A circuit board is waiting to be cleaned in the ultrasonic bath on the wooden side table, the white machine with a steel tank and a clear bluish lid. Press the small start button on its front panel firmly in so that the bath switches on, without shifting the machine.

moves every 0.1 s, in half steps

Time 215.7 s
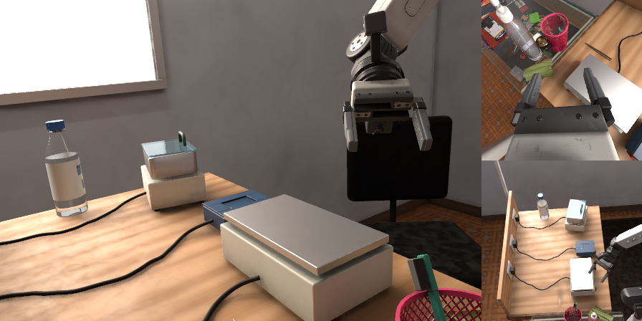C515 R541529351483553417402499519068

hold
R494504512500504500500
R484508528502512500500
R472514549504520499500
R462520568508526500500
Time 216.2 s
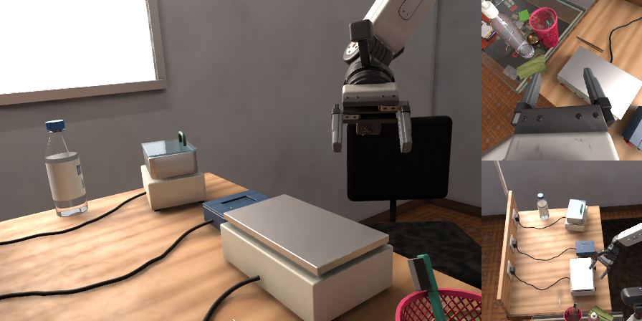C515 R536531359475554420404498529068

R457524582512530499500
R457526590514532499460
R458528594516534498460
R458528594516534498460
R456528596516534498460
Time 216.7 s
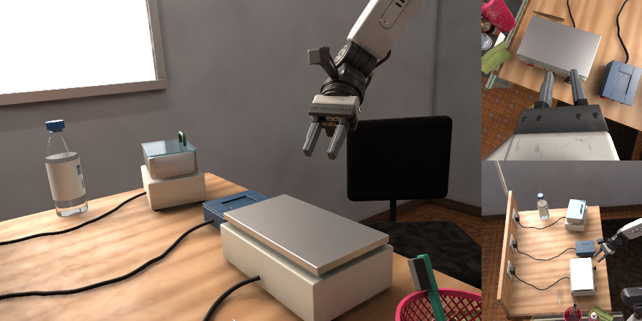C515 R525538383454564439417494556017

R457530600514534499473
R457530600510534500500
R457530600504534501500
R457530600500534502500
R457530600498534500500
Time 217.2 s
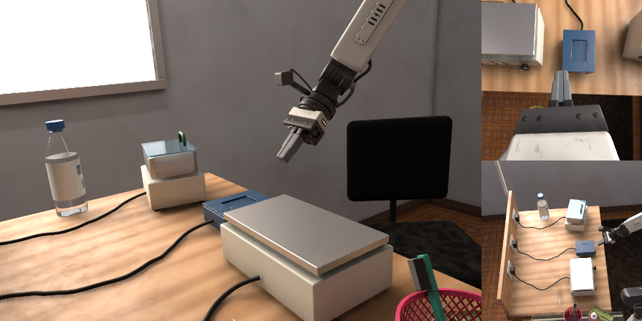C515 R513546411438567460439491579000

R453530599497534503500
R451532598495534505500
R450532594493534506500
R447532592491534506500
R441534590492534508500
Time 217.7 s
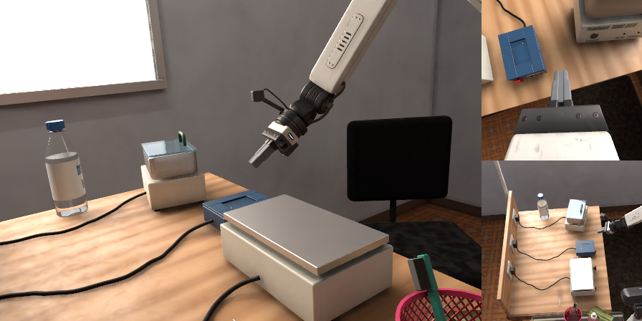C515 R500555436425562477467495594000

R435534585492534510500
R436532570493532512500
R441528555493528512500
R453520536494520510500
R468512520495514505500
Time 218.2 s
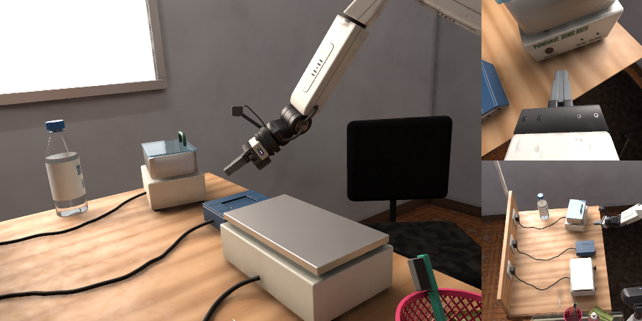C515 R485563452416554492491499600000

R481506508
R492502502499502502500
R498500500
hold
hold
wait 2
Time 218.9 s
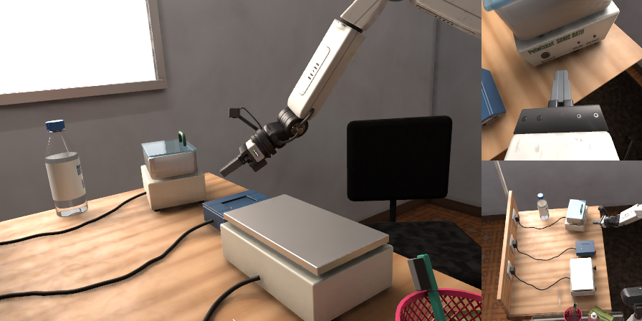C515 R483563452415553494493500600000

R492506494
R485514487
R479518482
R475516481
R476514483
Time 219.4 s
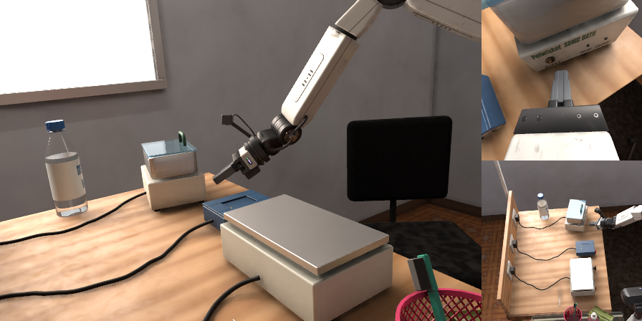C515 R478567448415553493493500600000

R478510487
R484504491
R486502493
R486502493
R487500495
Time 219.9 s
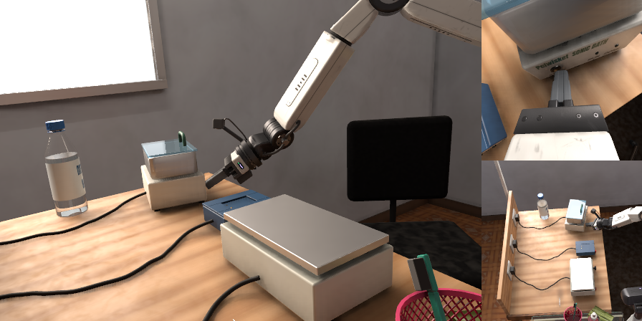C515 R474568446415553493492500600000

R491500498
hold
hold
R509500504
R523498509501500498500
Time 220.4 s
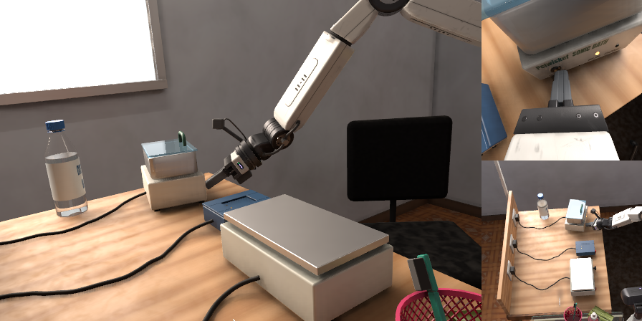C515 R475568447415553494492500600000

R541494517502502489500
R556486522504504483540
R568476527507506478540
R575468530511506475540
R570462527512508479540
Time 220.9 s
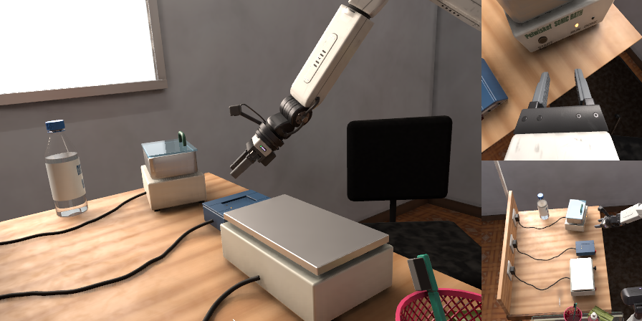C515 R492562453426567501497495600051

R559464523512508483528
R541472519511508485500
R525482513508506490500
hold
hold
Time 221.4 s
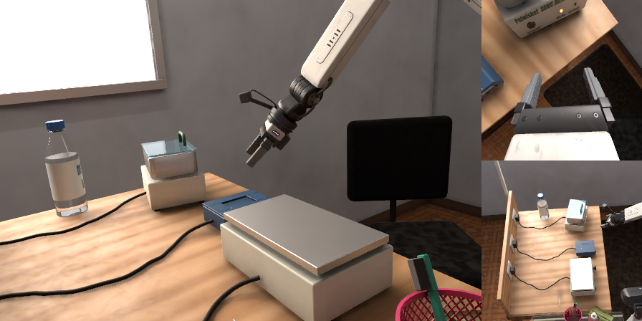C515 R500556457432573509501488599068

hold
R500500500
hold
hold
hold
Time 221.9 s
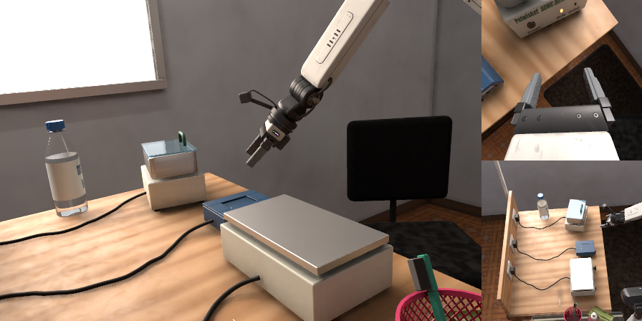C515 R500557457432573509501488599068

hold
hold
hold
hold
hold
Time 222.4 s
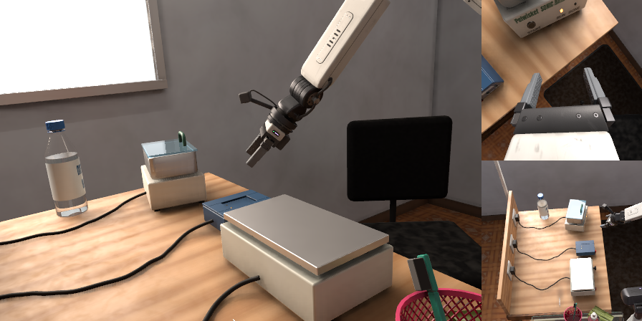C515 R500557457432573509501488599068

hold
hold
hold
hold
hold
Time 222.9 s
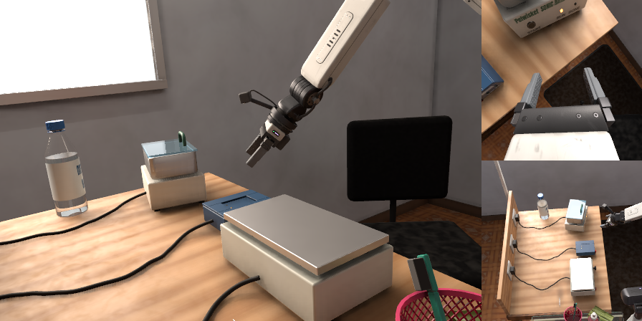C515 R500557457432573509501488599068

done
